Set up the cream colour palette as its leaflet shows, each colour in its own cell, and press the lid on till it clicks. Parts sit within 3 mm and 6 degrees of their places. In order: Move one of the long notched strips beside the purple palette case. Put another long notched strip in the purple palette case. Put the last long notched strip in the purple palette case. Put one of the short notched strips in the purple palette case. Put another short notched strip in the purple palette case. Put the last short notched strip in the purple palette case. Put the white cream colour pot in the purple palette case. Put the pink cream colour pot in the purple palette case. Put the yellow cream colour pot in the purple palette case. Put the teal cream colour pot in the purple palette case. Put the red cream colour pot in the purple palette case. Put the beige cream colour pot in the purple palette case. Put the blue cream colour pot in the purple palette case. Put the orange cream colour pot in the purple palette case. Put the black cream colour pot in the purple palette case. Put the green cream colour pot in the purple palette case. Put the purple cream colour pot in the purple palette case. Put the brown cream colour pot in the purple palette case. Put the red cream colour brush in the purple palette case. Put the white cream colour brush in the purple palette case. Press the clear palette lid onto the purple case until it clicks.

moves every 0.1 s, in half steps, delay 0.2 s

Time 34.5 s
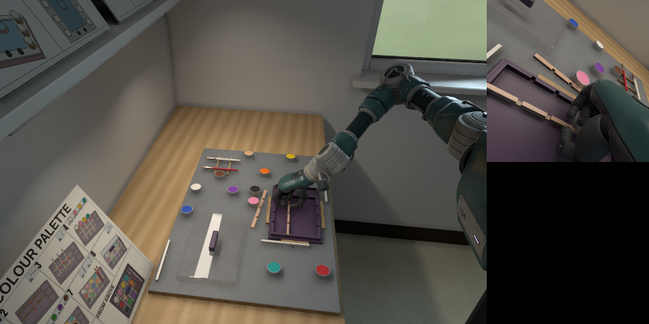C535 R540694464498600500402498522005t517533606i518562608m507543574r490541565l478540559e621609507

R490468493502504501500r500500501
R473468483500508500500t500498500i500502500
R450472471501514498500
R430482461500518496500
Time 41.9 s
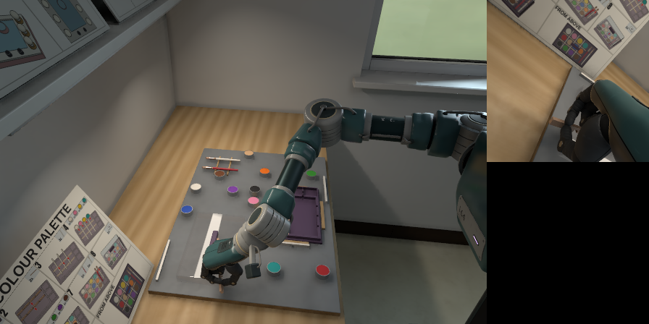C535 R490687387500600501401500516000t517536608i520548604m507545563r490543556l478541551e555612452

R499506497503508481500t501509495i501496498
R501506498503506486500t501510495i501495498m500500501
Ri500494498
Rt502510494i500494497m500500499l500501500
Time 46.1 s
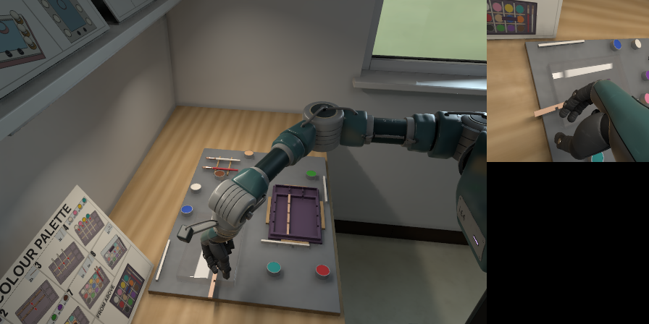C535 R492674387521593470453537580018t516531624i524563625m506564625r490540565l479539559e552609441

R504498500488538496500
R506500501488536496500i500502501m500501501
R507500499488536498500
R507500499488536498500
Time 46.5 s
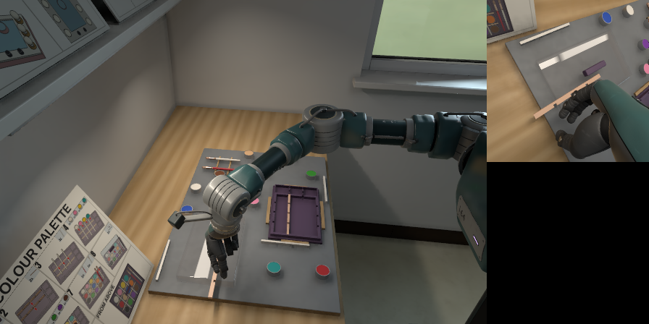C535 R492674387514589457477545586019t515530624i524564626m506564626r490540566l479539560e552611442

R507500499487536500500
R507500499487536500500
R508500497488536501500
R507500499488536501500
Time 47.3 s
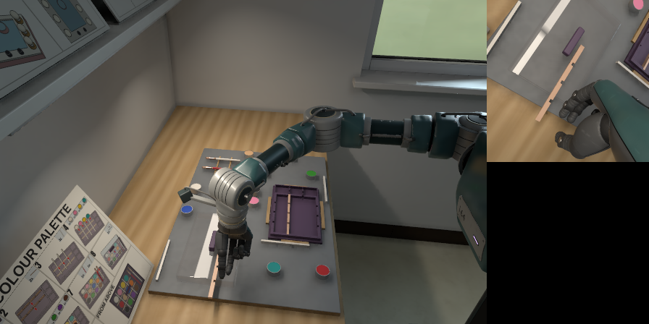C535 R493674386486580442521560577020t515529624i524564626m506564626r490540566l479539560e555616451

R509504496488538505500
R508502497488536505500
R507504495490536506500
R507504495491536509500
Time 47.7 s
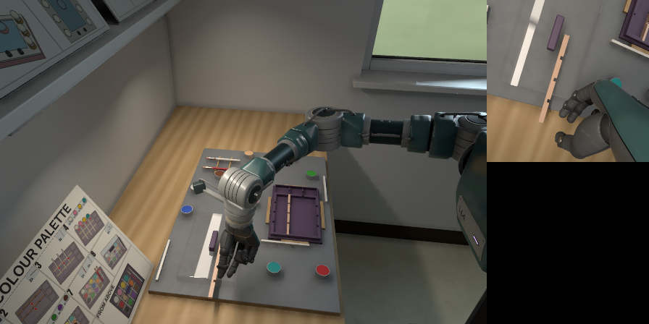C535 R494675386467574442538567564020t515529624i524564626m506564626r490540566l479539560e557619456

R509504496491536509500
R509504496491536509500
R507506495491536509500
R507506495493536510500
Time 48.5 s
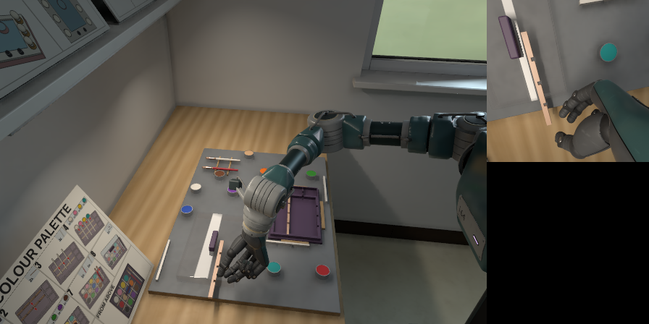C535 R495677386431561461553579531020t515529624i524564626m506564626r490540566l479539560e560624460

R506510492496536512500
R505512494496536512500
R506512492496536512500
R505512491499536511500
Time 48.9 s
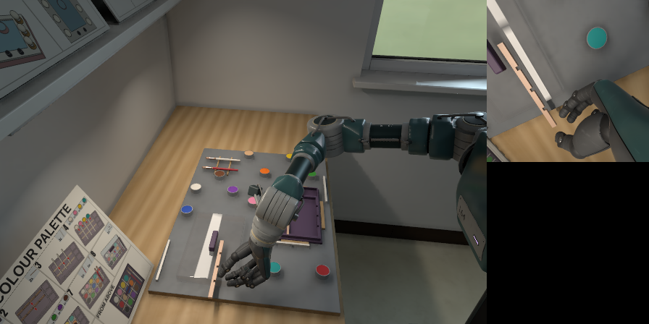C535 R495678385419554480552584514020t515529624i524564626m506564626r490540566l479539560e560627458

R505516491499536511500
R504518493501534512500
R503520495500526509500
R502516496500516504500
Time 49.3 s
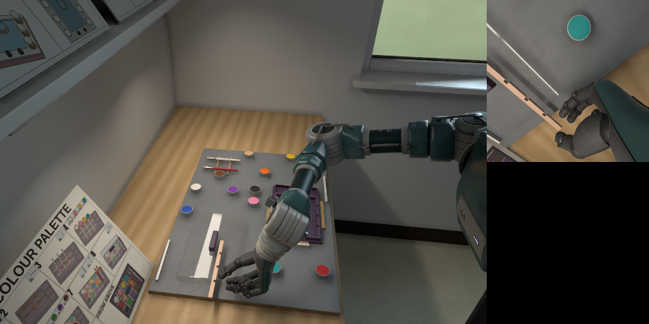C535 R496681385412547501547588500020t515529624i524564626m506564626r490540566l479539560e559631452

R503508499
hold
hold
hold
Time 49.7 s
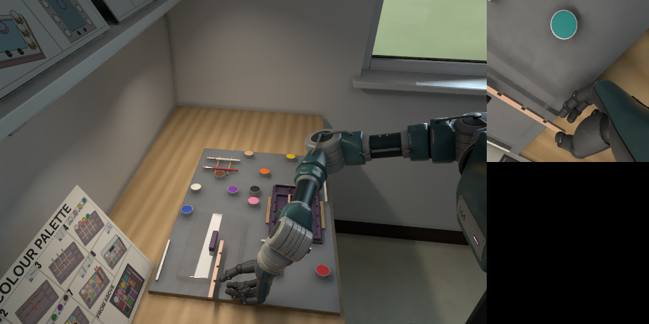C535 R496684385411544510544590496020t515529624i524564626m506564626r490540566l479539560e559633450

R495506497502500501500
R487514500
R479518500
R476516503
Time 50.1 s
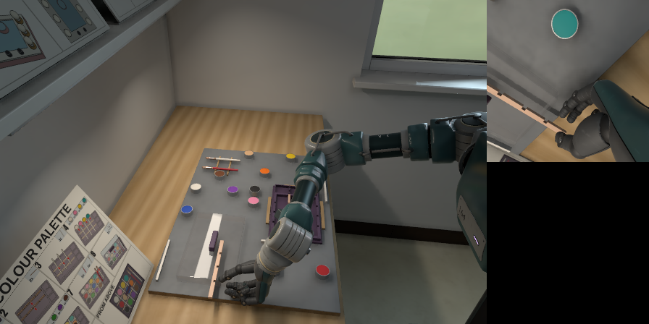C535 R494685385411544511544590496020t515529624i524564626m506564626r490540566l479539560e559633449

R474516502
R476516503502500501500
R484514501
R491512500
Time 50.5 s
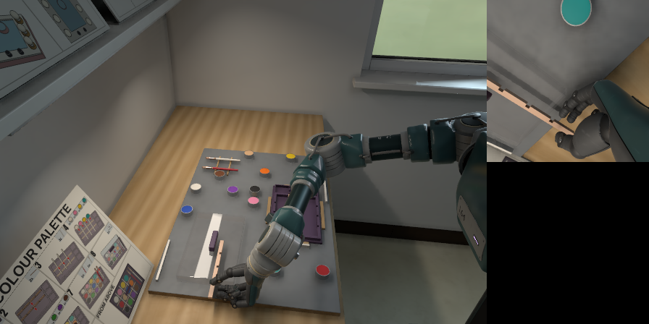C535 R489689386411544511544590497020t515529624i524564626m506564625r490540566l479539560e558634447

Rm500502500
Rm500504500
R497510501
Rm500506501
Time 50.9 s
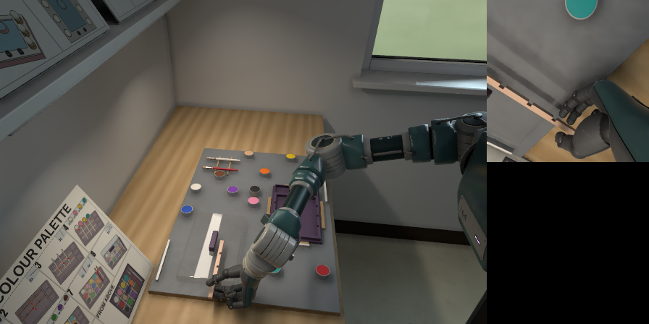C535 R488689386411544510544590496018t515529624i524564626m506561624r490540566l479539560e558634447

Rt500504500i500497500m500501502
Rt500506500i500494500m500498501
Rm500497501
Rt500505500i500494500m500496500
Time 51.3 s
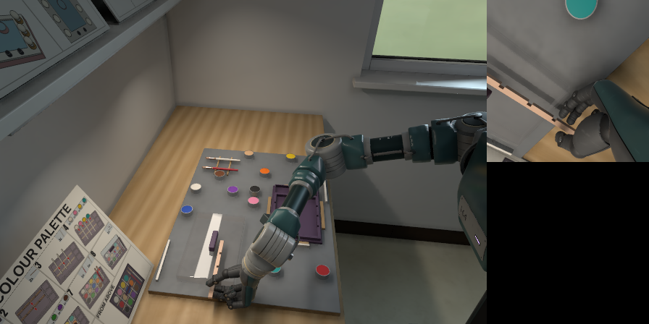C535 R488689386411545510545589496013t515532625i524562626m506559625r490540566l479539560e558634446

Rt500505500i500494500m500496501
Rt500501500i500494500m500496501
Rt500502499m500500499
Rt502517494i498494497m500494496r500501498l500500499
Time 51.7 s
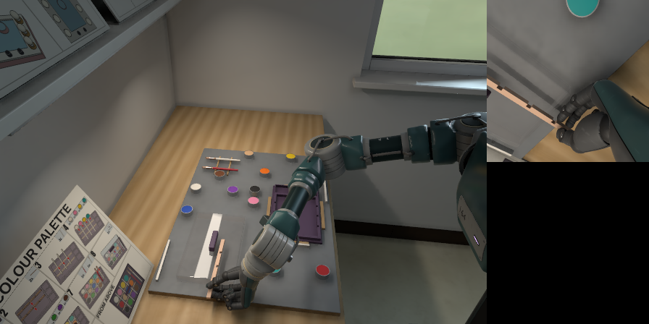C535 R487690386411544511544590497005t515535625i524554626m506554626r490540566l479539560e558635446

Rt504531486i497488493m499489492r500500497l500500497
Rt506540479i496484491m499485491l501500497
Rt506537480m499484491r500500497
Rr500500497l501501497
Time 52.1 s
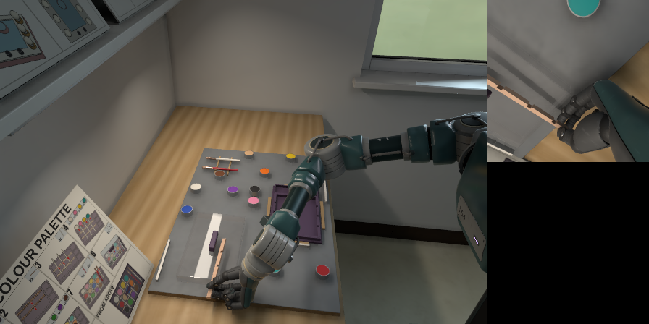C535 R487690386411544511544590497000t515538624i524552624m505553624r490540564l479539557e558635447

Rm499484490r500500497
Rr500500497
Rr500500497l500500498
R501498498
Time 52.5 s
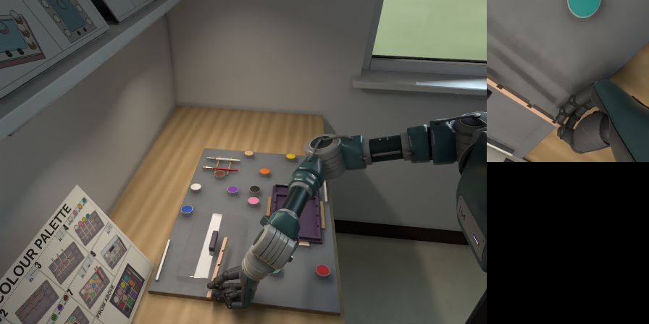C535 R487690386411544511544590497000t515538624i525552624m507553625r490540560l479540555e558635447

R501492498r500501497l500500498
R501482498
R501474498
R503472499r499501499l500501499
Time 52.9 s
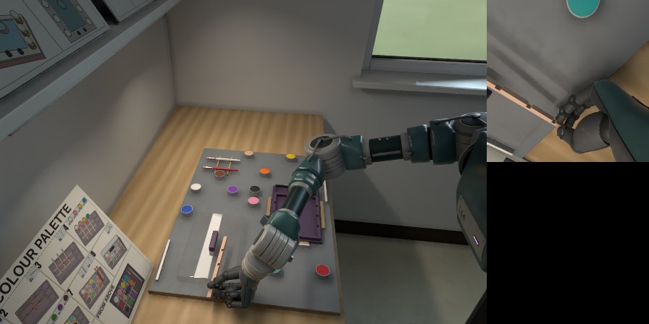C535 R487689386411544511543590497000t515538624i526552624m508553624r491541557l479540552e558634447

R503472499
R501472498
R501474498m497483490r500502499l500501499
R501478498
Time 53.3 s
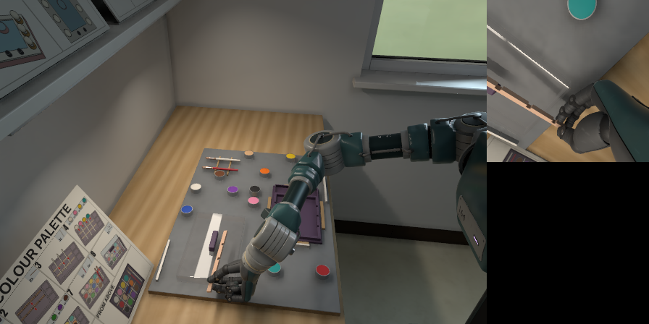C535 R487683386411543511543590497000t515538624i526552624m508553624r490541556l478541552e558631448

hold
hold
hold
R505490503501496498500
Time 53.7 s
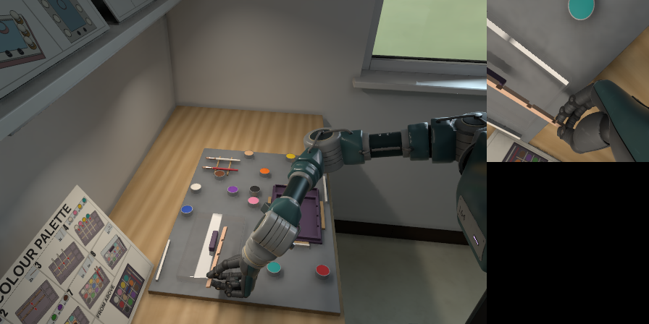C535 R487680386411543511543590497000t515538624i526552624m506553624r490543556l478542551e557630448

R510480507500490496500
R513476518499478493500
R517480524499468488500
R518482530500464487500
R520484531500464487500
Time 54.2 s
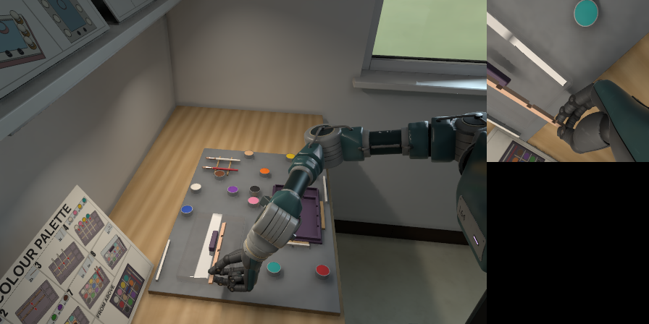C535 R489677388412547501547588501000t515538624i526552624m506553624r490543556l478542551e559628455

R524486533503464486500
R523486534505464487500
R523488534505464487500
R524490535505464487500
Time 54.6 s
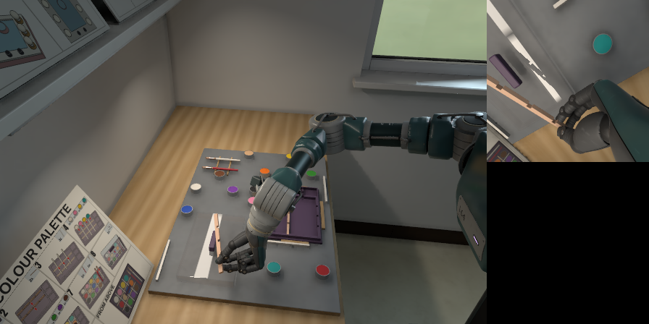C535 R494674395420556479554583515000t515538624i526552624m506553624r490543556l478542551e563624465

R524492535505464487500
R523492537506464488500
R523494537508464489500
R525494538508464489500
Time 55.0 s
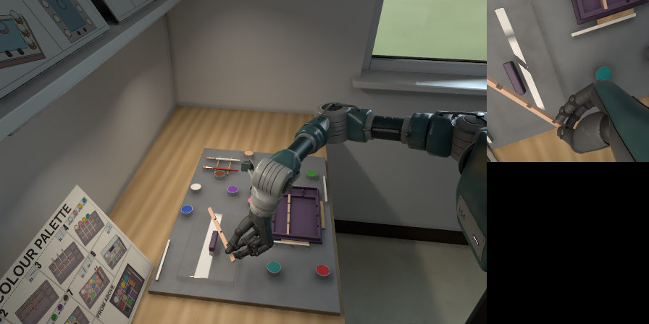C535 R499673402434564461556577532000t515538624i526552624m506553624r490543556l478542551e568621473

R526494536508464489500
R524494535510464489500
R524496535512464490500
R526498536512464490500
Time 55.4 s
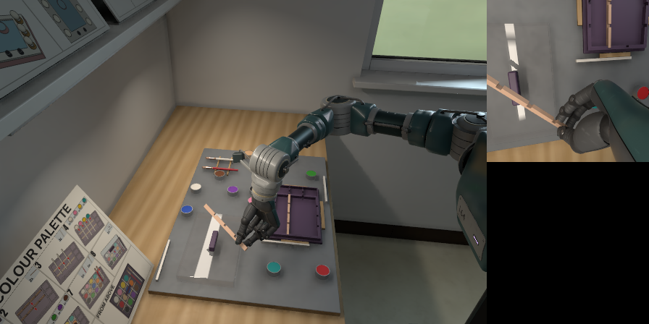C535 R505672409451571450551570550000t515538624i526552624m506553624r490543556l478542551e571618478

R526498536512464490500
R526496536512462490500
R526496536514462491500t506537480i494484492m498483489
R527498535513464493500
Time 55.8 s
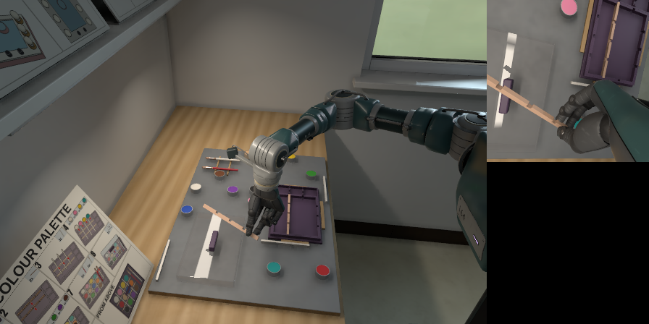C535 R511672417471578445540562567000t515538624i526552624m506553624r490543556l478542551e574616482

R527500535514464494500
R526500536513464496500m498485491
R525500534515464497500
R527500535515464497500
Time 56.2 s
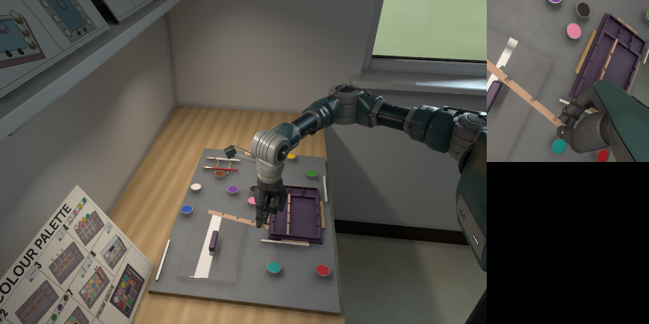C535 R517672425490584447523554581000t516538624i521554625m507551623r490543556l478542551e577614485

R527500535515464497500
R527500535514464498500e517482516
R528502533516464499500
R528502533515464501500t504536481i498481491
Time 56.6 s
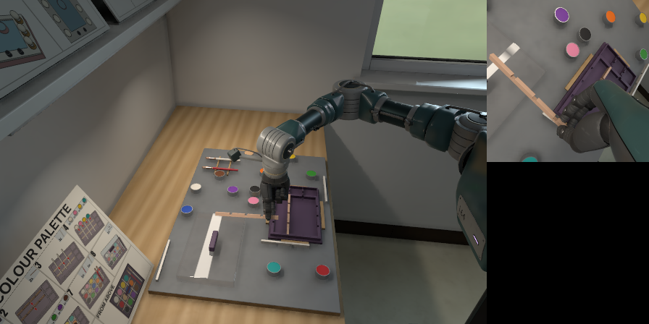C535 R523672433505589455502545589000t516539624i521555625m505551623r490543556l478542551e581611488

R529504531515464501500
R528504533515464501500
R529504531514464503500
R529504531515464506500t504538479i492486493m500484491
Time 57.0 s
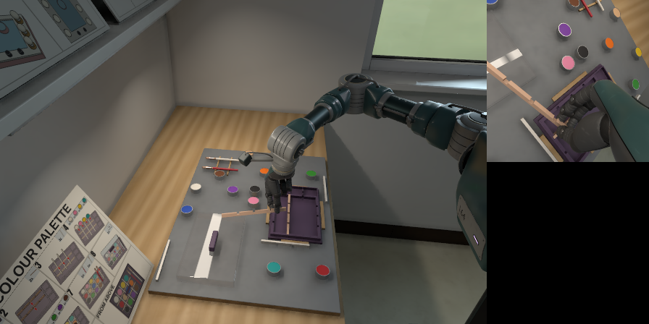C535 R529673441515593467478535591000t516537624i527551624m505552624r490543556l478542551e586609492

R529506531515464506500
R529506531513464505500
R529506531512464506500
R529506531514464507500
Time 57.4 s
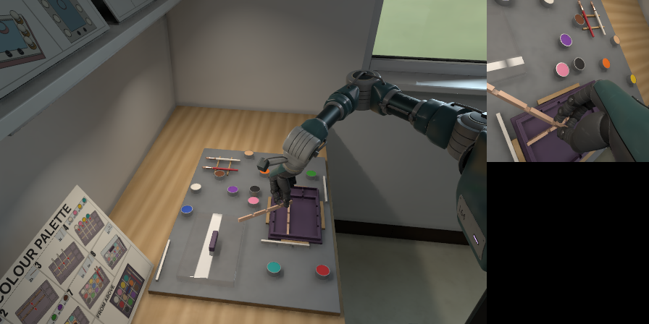C535 R535674448520596482454525585000t515537624i527550624m506553624r490543556l478542551e594609497

R530508529513464509500
R528510528511464508500
R530512529511464510500
R528512528511464510500
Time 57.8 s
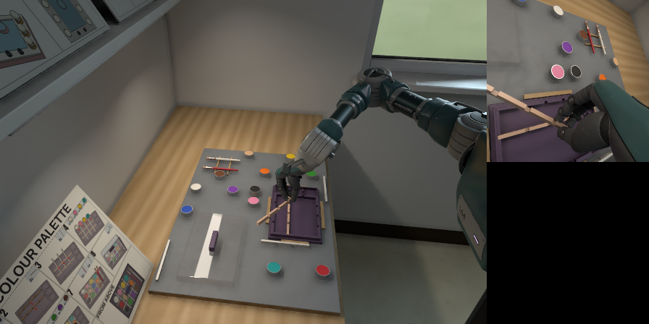C535 R541676456518598496432515571000t515537624i527550624m506553624r490543556l478542551e605609502

R528514528510464512500t506538479i492485492
R526514527510464512500
R527518526510464512500
R525520525507464513500
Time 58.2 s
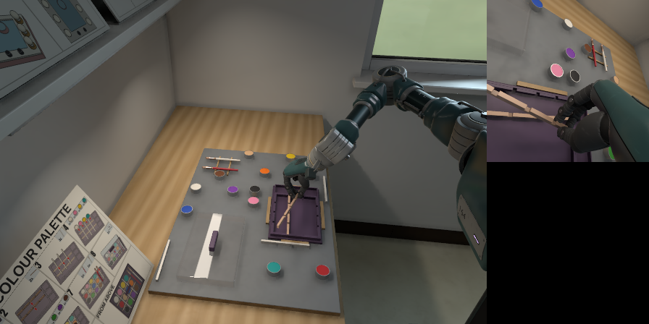C535 R546679463510599506415506552000t515537624i525551624m506553624r490543556l478542551e619609507

R523524521506464514500
R519526519504466513500
R514528512504476509500
R508526506502486505500
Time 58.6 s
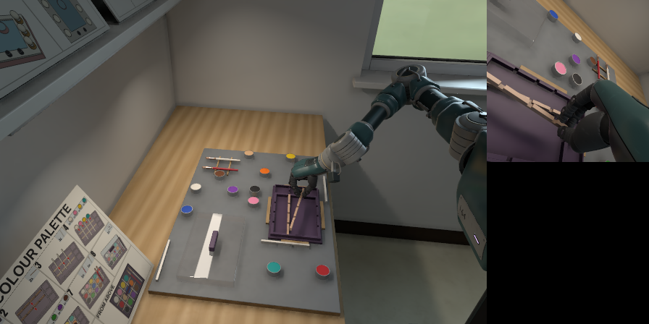C535 R551684468499599513404495527000t515538624i523552625m506553624r490543556l478542551e635609508

R504516500
R503504499499498502500
hold
hold
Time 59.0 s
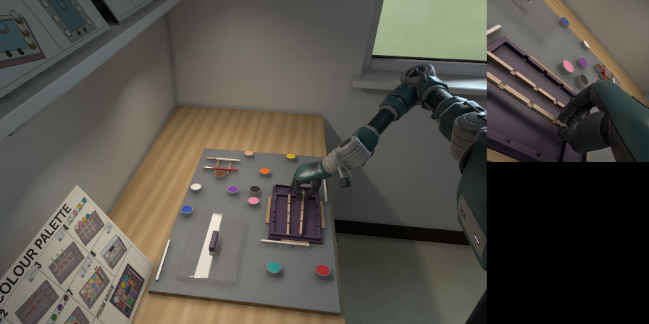C535 R552688470495599514402492518000t515538624i523552625m506553624r490543556l478542551e638609508

R501502498497498496500
R501502498495494493500
R501502498495494493500i496484492
R501502498495494493500
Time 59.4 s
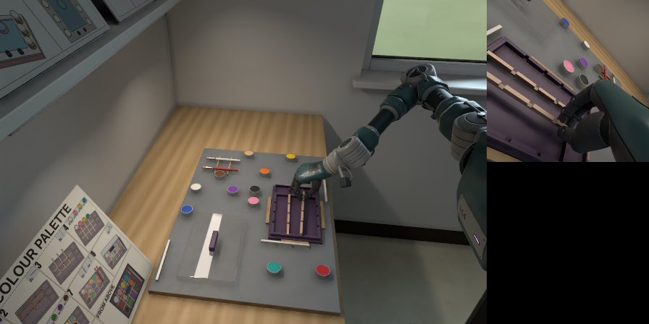C535 R552689470496599512402494517000t515538624i523552625m506553624r490543556l478542551e638609508

R502504496
R502504496
R504504497
R502502501i491485492m498483489
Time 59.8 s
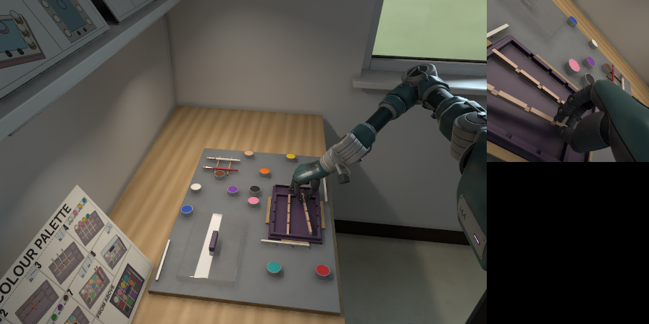C535 R552689470500600509401498514000t515537624i528550624m506553625r490543556l478542551e638609508

R502504501
R498504499
Rt506538479i492484492m497484491
R499506497
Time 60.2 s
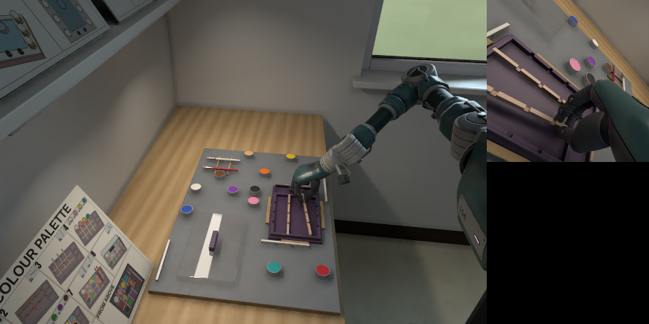C535 R552690470499600509401498514000t515538624i527551624m508553624r490543556l478542551e638609508

R502506496
R505508498
R504508500t507537479i496484492m498483490
R503508499
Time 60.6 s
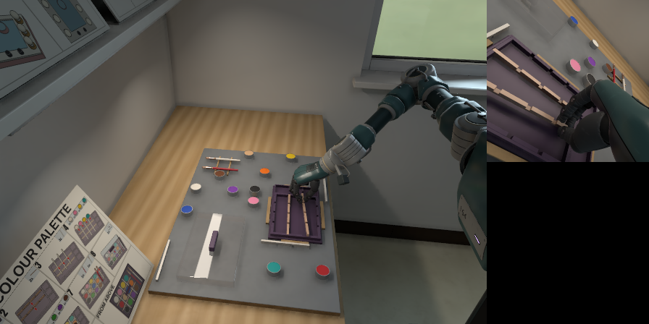C535 R552690469499600509401498514000t514538624i523552625m507553624r490543556l478542551e638609508

hold
hold
R503502499
R503496499
R503490499
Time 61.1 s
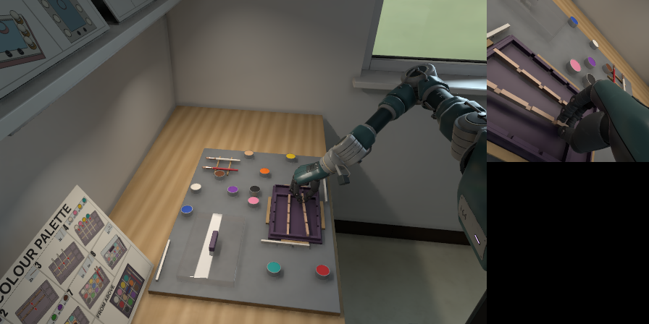C535 R552690469499600509401498513000t514538624i523552625m506554624r490543556l478542551e638609508

R503486499
R501488498
hold
hold
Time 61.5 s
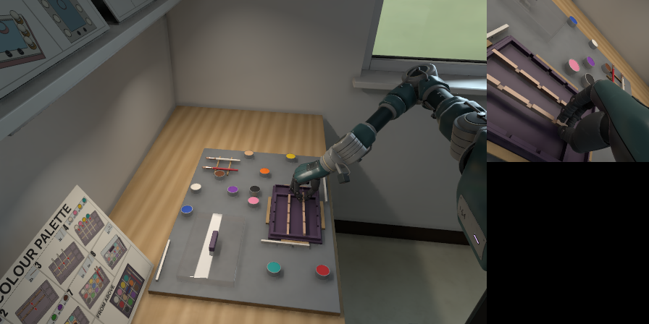C535 R552688470500600509401498514000t515538624i524553625m506553624r490543556l478542551e639609508

hold
R504504497498500504500
R504510497497502505500
R504510497
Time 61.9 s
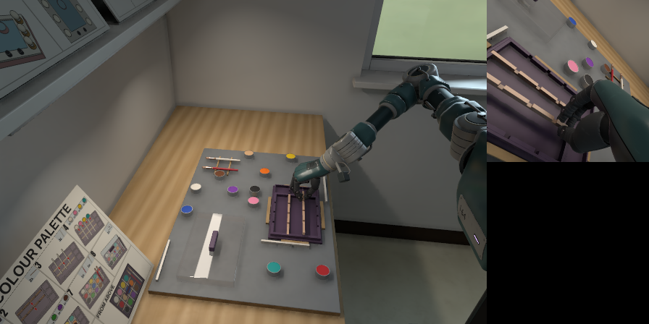C535 R552688470499600509401498514000t515538624i524553625m506553624r490543556l478542551e639609508

R504506497499500502500
R504504497
R503502499
R500504500
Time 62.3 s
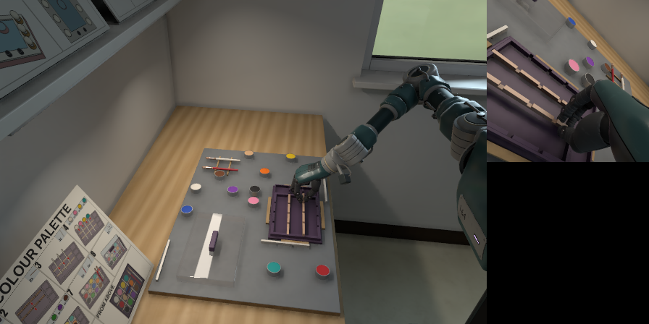C535 R552690470497600508401496514000t515539624i524553625m506553624r490543556l478542551e639609508

R498504499
R499504497
hold
R502500496
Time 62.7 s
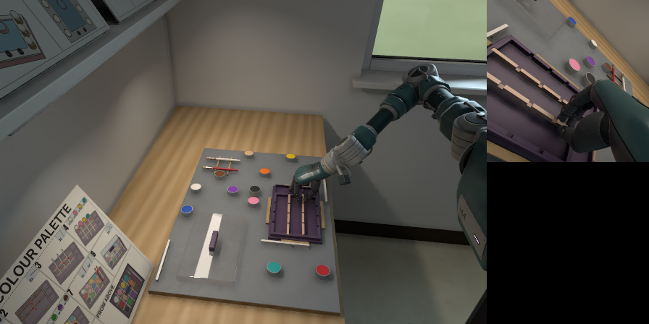C535 R552691470497600507401496514000t515538624i524553625m506553624r490543556l478542551e639609508

R504500497
R503502499
hold
hold
hold
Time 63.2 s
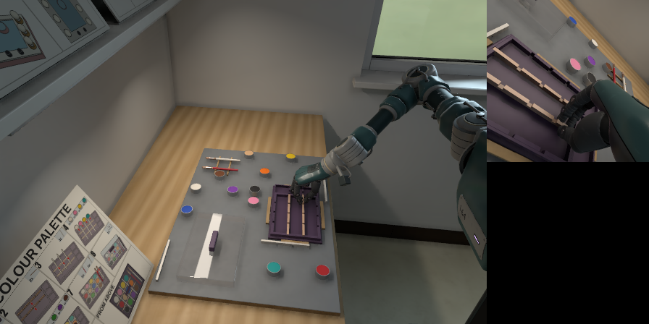C535 R552691470497600507401496514000t515539624i524553625m506553624r490543556l478542551e639609508

Rt502520492i498491496m499491495
Rt500499500i500499500m500499500
Ri500501500m500501500
Rt500499500i500502500m501502500
Rt500499500i500502500m500502500
Rt500498500i500503500m500503500
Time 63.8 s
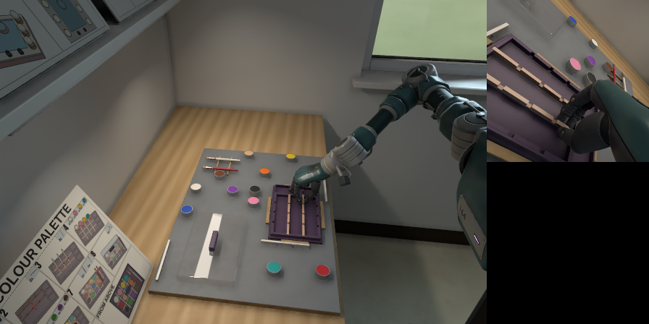C535 R552691470497600508401496514004t515536624i524554625m506555625r490543556l478542551e639609508

Rt500495500i500506500m500506500r500498504l500499503
Rt500496500r500499504
Rt500498500m500503501r500498507l501498506
Rm500501501l500499503
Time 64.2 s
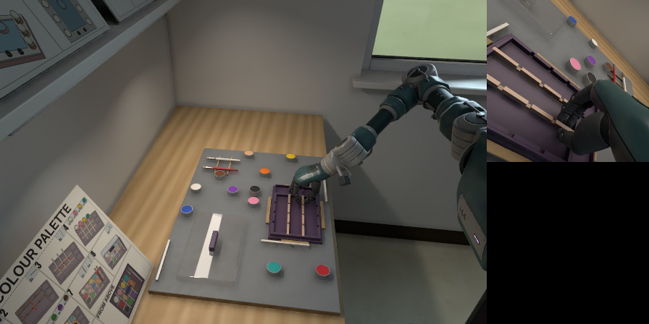C535 R552691470497600507401496514012t515533624i524559625m506559624r490542558l478541552e639609508

Rr500500504l500500503
R501498498r500500502l500500502
Rr500500502
R501496498
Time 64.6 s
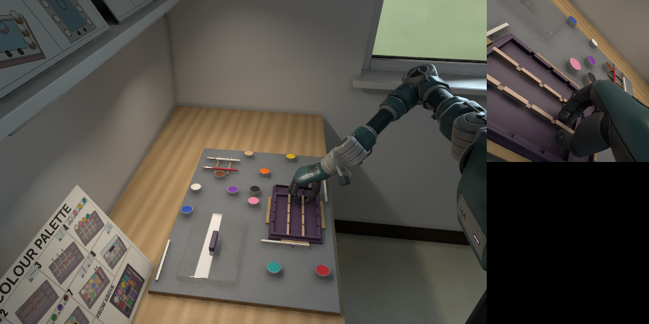C535 R552691470497600507401496514015t515532624i524561625m506562625r490541564l478540557e639609508

Rr500500502l500500501
R502496496r500499501
R502492496
R502480496l501499501
R495470493
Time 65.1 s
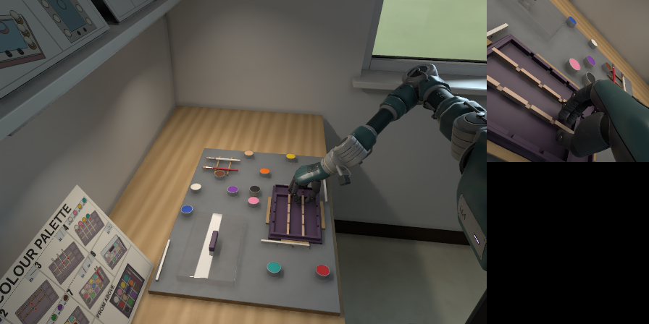C535 R552691470497600507401496514015t515532624i524561625m506562625r490540566l478540559e639609508

R482464486
R461466475
R436468462499498502500
R420474451e405502495
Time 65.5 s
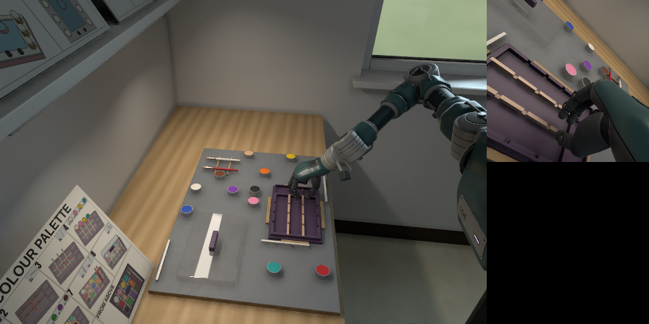C535 R550685468497600507401496514015t515532624i524561625m506562625r490540566l479539559e636609508

R411478446497498501500e396498488
R410482444e391498479
R410488444499498502500e397502473
R410490444e401500469
